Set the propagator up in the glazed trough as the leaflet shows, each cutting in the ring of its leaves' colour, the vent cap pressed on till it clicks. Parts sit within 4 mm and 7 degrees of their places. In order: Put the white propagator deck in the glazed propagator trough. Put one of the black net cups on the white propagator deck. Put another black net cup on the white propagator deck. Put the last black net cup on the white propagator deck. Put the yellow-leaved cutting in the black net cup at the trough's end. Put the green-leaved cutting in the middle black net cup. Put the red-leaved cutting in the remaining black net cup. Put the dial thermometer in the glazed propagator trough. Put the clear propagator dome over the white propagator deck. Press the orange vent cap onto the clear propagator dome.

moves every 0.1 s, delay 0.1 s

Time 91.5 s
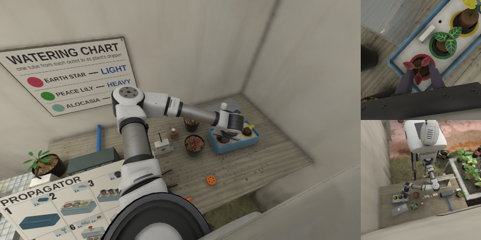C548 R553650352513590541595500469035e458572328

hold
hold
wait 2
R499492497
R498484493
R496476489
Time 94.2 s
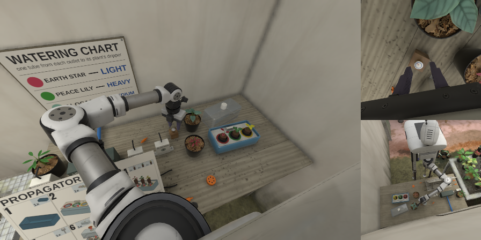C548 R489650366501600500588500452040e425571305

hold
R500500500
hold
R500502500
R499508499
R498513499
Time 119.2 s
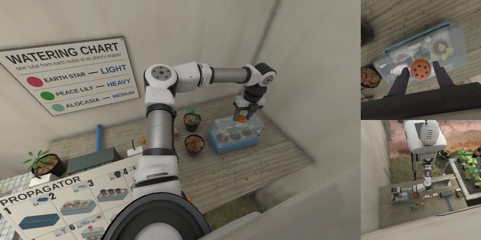C548 R569625359500600500599500512053e483558332

R497464495
R493455489500500500527
R486457480
R481466474e477488493
R483478476e479502498
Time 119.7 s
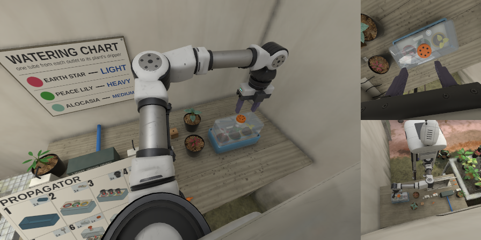C548 R565605353500600501599500512067e479548328

R488489484e486505499
R494497492
hold
hold
hold
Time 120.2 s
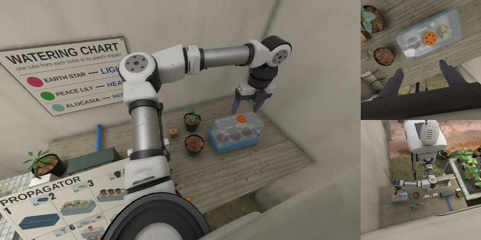C548 R561600347500600501599500512080e473548327

hold
hold
hold
hold
hold
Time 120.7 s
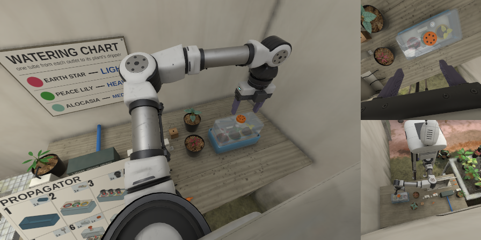C548 R561600347500600500599500512080e473548327

hold
hold
hold
hold
hold
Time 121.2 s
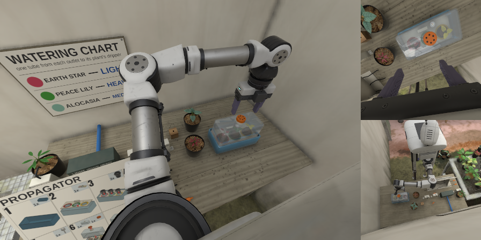C548 R561600347500600500599500512080e473548327

done
